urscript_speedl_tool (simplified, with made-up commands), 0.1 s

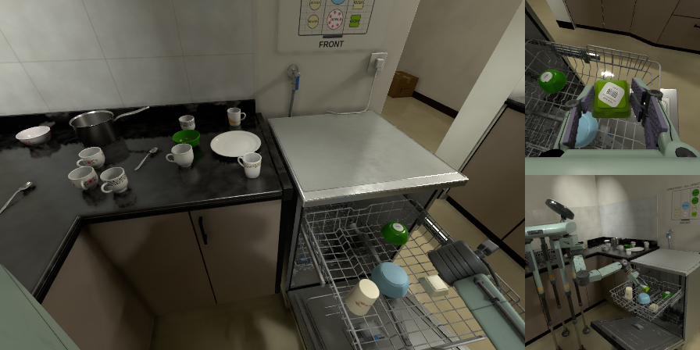R 537 577 305, 66 69 29, 40 0 -92, 60. Base. Head 32 39. Camera 1345, 0 63 78, 100 0 0

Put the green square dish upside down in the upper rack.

speedl(in_tool([-0.029, 0.125, 0.180, -0.37, -0.01, 0.39]), a=5)
rq_move(135)
set_base([0.000, 0.000, 0.00])
set_head([0.00, 0.00])
